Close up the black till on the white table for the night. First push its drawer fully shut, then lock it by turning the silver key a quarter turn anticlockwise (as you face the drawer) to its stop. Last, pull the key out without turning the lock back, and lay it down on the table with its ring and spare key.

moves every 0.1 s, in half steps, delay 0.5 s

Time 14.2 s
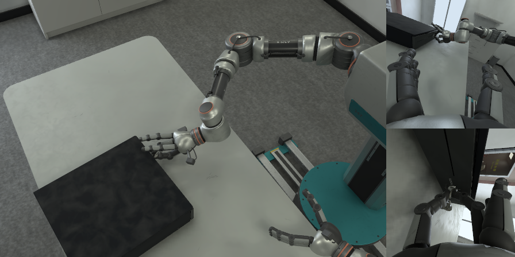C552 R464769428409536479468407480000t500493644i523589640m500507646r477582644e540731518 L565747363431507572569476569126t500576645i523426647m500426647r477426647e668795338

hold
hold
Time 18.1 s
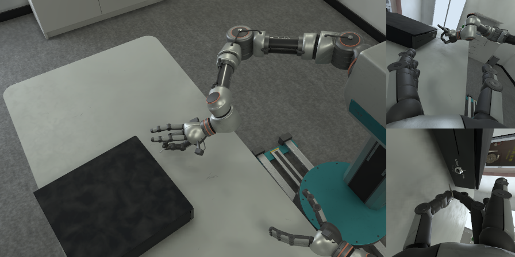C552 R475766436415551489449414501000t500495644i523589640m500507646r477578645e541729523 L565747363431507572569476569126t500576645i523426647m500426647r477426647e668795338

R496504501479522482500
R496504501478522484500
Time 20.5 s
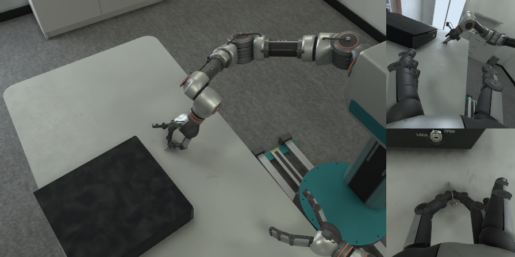C552 R478774443445583487446477581000t500494644i523589640m500507646r477578645e542736525 L565747363431507572569476569126t500576645i523426647m500426647r477426647e668795338

Rt500498500m500501500
R494506492t500498500m500501500
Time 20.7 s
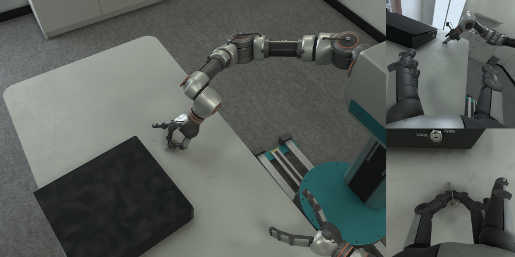C552 R478774443445583487446477581000t500494644i523589640m500507646r477578645e542736525 L565747363431507572569476569126t500576645i523426647m500426647r477426647e668795338

R499506485t500493500i500504497m500505499r500506497
R505506479t500486500i500509494m500511499r500515492
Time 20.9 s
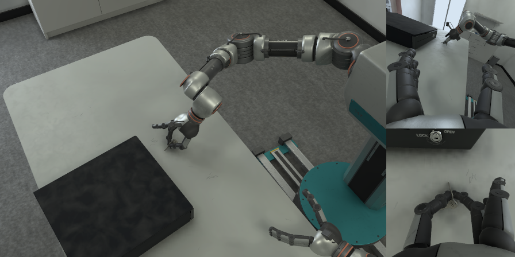C552 R478774443445583487446477581000t500494644i523585643m500508647r477578645e542736525 L565747363431507572569476569126t500576645i523426647m500426647r477426647e668795338

R507506475t500484501i500511492m500513500r500517490
R508506473i500509493r500515490
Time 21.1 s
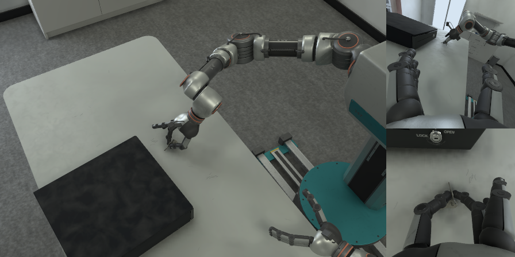C552 R478774443446583487446477581000t500492644i523588641m500510647r477578645e542736525 L565747363431507572569476569126t500576645i523426647m500426647r477426647e668795338

R511506470t500492501i500506495r500511492
R511506470t500494501r500508494
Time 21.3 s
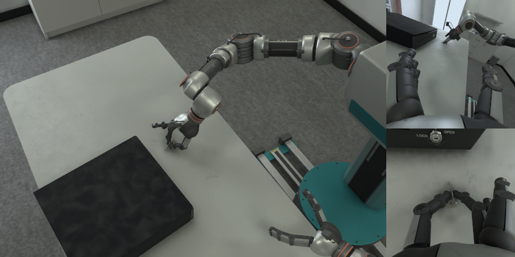C552 R478774443446583487446477581002t500491644i523588640m500511647r477578645e542736525 L565747363431507572569476569126t500576645i523426647m500426647r477426647e668795338

R510502472t500494501i500503497
R508496473
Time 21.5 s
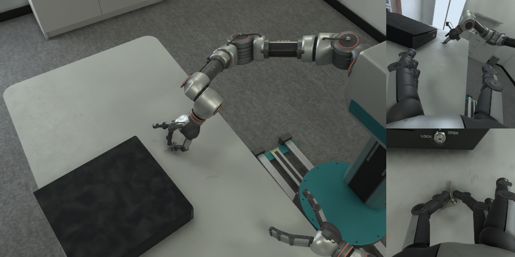C552 R479774441445583487446477581015t500484644i523594636m500517646r477587640e542736523 L565747363431507572569476569126t500576645i523426647m500426647r477426647e668795338

R504478478t500499500
R501462485t500501500i500503497
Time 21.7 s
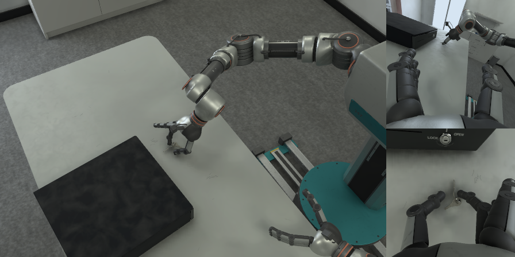C552 R481773438445583487446477581028t500477644i523600632m500523647r477598633e541736522 L565747363431507572569476569126t500576645i523426647m500426647r477426647e668795338

R503448491
R506440496
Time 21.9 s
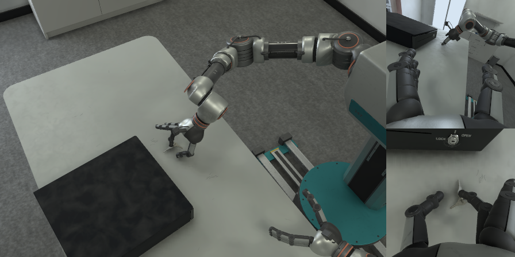C552 R482773436445583487446477581031t500475645i523601631m500524647r477602630e541736520 L565747363431507572569476569126t500576645i523426647m500426647r477426647e668795338

R512434502
R519434507
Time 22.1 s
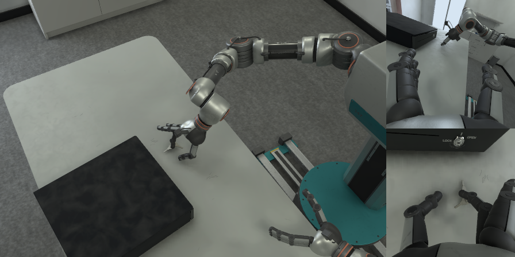C552 R484770434445583487446477581034t500473645i523600632m500524647r477602630e540735518 L565747363431507572569476569126t500576645i523426647m500426647r477426647e668795338

R520442509
R518454509
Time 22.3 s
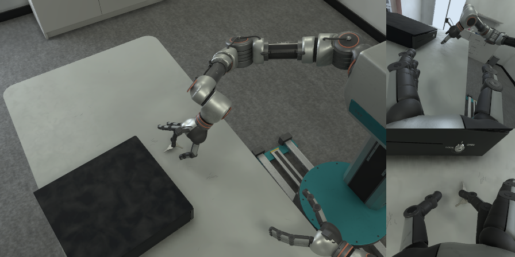C552 R484766433445583487446477581033t500473645i523600632m500524647r477602630e540732518 L565747363431507572569476569126t500576645i523426647m500426647r477426647e668795338

R511468506
R506480502
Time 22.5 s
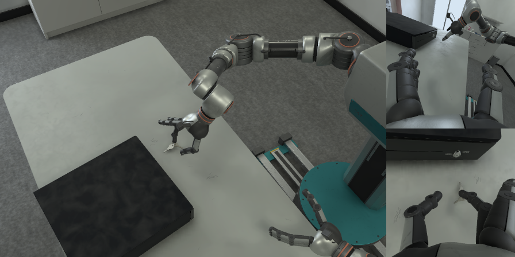C552 R486758434445583487446477581033t500474645i523600632m500524647r477602630e539728518 L565747363431507572569476569126t500576645i523426647m500426647r477426647e668795338

R501492496
R496502492
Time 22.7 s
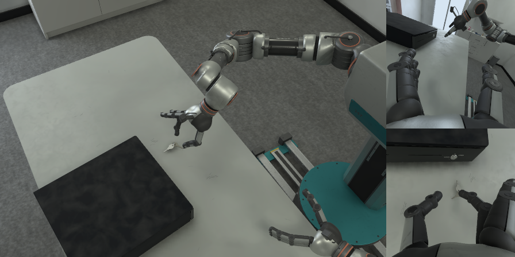C552 R489750436445583487446477581032t500474645i523600632m500524647r477602630e539725520 L565747363431507572569476569126t500576645i523426647m500426647r477426647e668795338

hold
hold
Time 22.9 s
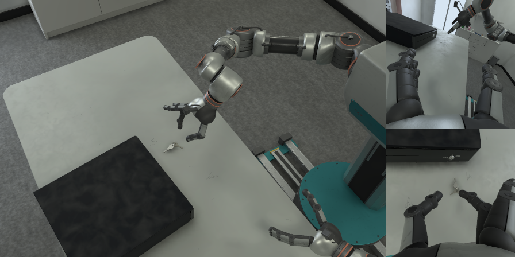C552 R491744438445583487446477581032t500474645i523600632m500524647r477602630e540723521 L565747363431507572569476569126t500576645i523426647m500426647r477426647e668795338

hold
hold
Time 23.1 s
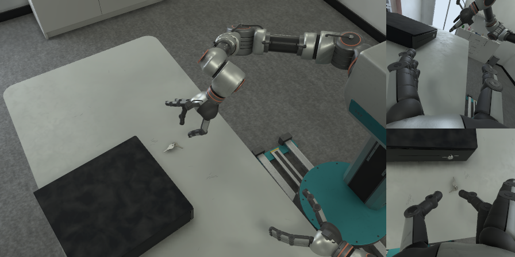C552 R492742439445583487446477581032t500474645i523600632m500524647r477602630e540722521 L565747363431507572569476569126t500576645i523426647m500426647r477426647e668795338

hold
R493506491
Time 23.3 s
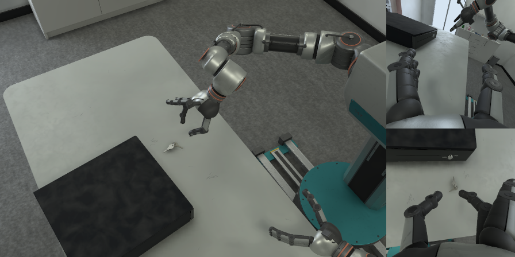C552 R493742438445583487446477581032t500474645i523600632m500524647r477602630e540722521 L565747363431507572569476569126t500576645i523426647m500426647r477426647e668795338

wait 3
R494502492 L494512494
R494490492e500484500 L494500494e501486503
R494474492e500466500 L492480493e501468503
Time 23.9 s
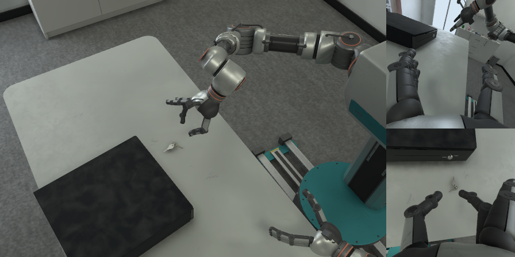C552 R492742438446583487446477581032t500474645i523600632m500524647r477602630e540722521 L565747363431507572569476569126t500576645i523426647m500426647r477426647e668795338

R495458496e500454500 L495458496e498454499
R501446503e500452500 L503446503e499454497
R503452503e500456500 L504452501e499456497
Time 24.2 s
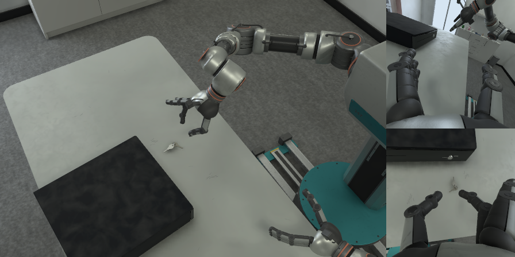C552 R492742438446583487446477581032t500474645i523600632m500524647r477602630e540722521 L565747363431507572569476569126t500576645i523426647m500426647r477426647e668795338

R498466499e500462500 L499464497e502460501
R498472499e501464503 L498470499e505464504
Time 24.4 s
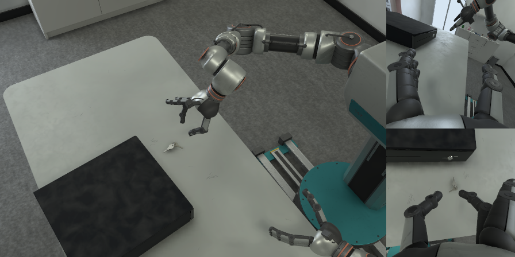C552 R492739437446583488446477581032t500474645i523600632m500524647r477602630e540719521 L564747362431507572569475568126t500576645i523426647m500426647r477426647e668792338

R500478500e501470503 L499480502e506470508
L502492501
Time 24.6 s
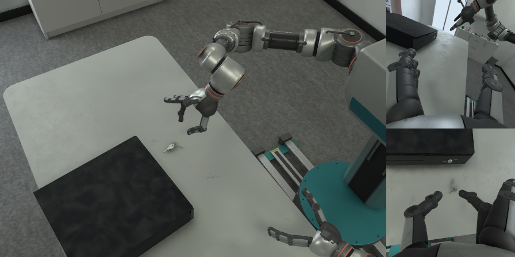C552 R492734437446583488446477581032t500474645i523600632m500524647r477602630e539713521 L564741362431507572569475568126t500576645i523426647m500426647r477426647e667787337

hold
hold
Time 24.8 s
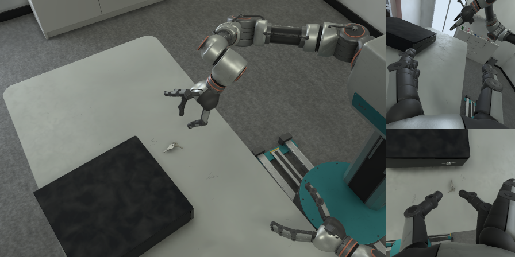C552 R492728437446583488446477581032t500474645i523600632m500524647r477602630e539709521 L564735362431507572569475568126t500576645i523426647m500426647r477426647e668782337

hold
hold
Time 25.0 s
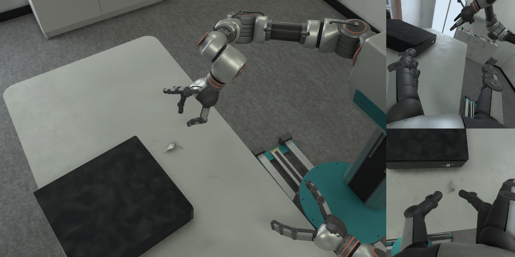C552 R492725437446583488446477581032t500474645i523600632m500524647r477602630e540705521 L564732362431507572569475568126t500576645i523426647m500426647r477426647e668778338

hold
hold
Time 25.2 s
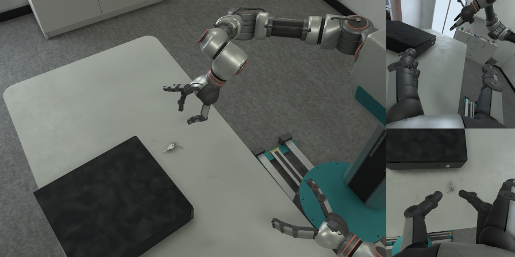C552 R492725437446583488446477581032t500474645i523600632m500524647r477602630e540705521 L564732362431507572569475568126t500576645i523426647m500426647r477426647e668778338

hold
hold
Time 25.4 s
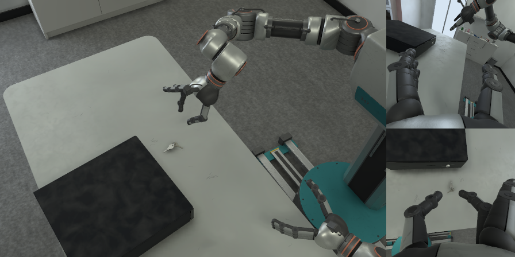C552 R491725437446583488446477581032t500474645i523600632m500524647r477602630e540705521 L564732362431507572569475568126t500576645i523426647m500426647r477426647e668778338

hold
hold
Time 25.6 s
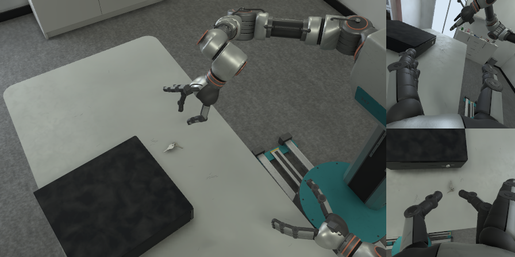C552 R492725437446583488446477581032t500474645i523600632m500524647r477602630e540705521 L564732362431507572569475568126t500576645i523426647m500426647r477426647e668778338

hold
hold
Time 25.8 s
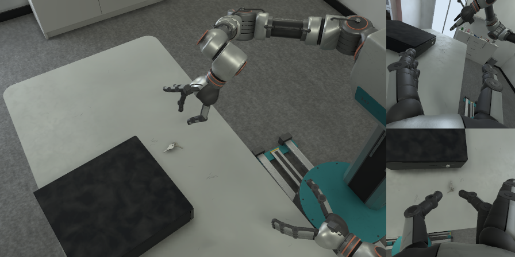C552 R492725437446583488446477581032t500474645i523600632m500524647r477602630e540705521 L564732362431507572569475568126t500576645i523426647m500426647r477426647e668778338

hold
hold
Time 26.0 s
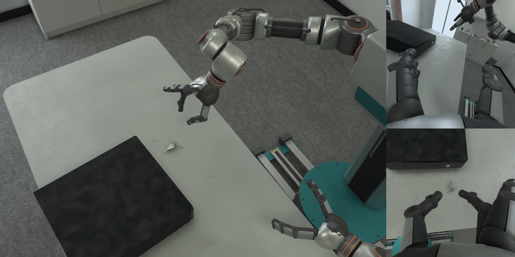C552 R492725437446583488446477581032t500474645i523600632m500524647r477602630e540705521 L564732362431507572569475568126t500576645i523426647m500426647r477426647e668778338

hold
hold
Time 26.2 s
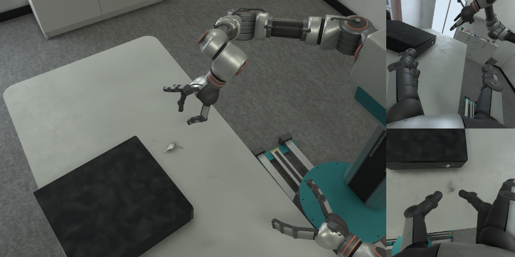C552 R492725437446583488446477581032t500474645i523600632m500524647r477602630e540705521 L564732362431507572569475568126t500576645i523426647m500426647r477426647e668778338

hold
hold
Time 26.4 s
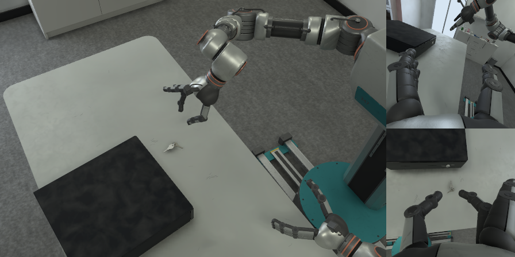C552 R492725437446583488446477581032t500474645i523600632m500524647r477602630e540705521 L564732362431507572569475568126t500576645i523426647m500426647r477426647e668778338

hold
hold
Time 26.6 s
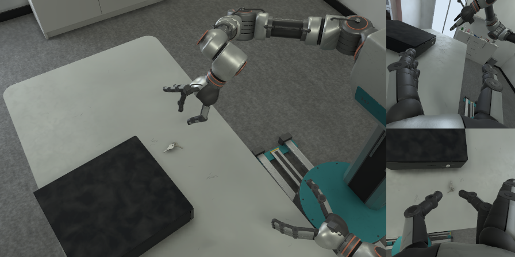C552 R492725437446583488446477581032t500474645i523600632m500524647r477602630e540705521 L564732362431507572569475568126t500576645i523426647m500426647r477426647e668778338

done
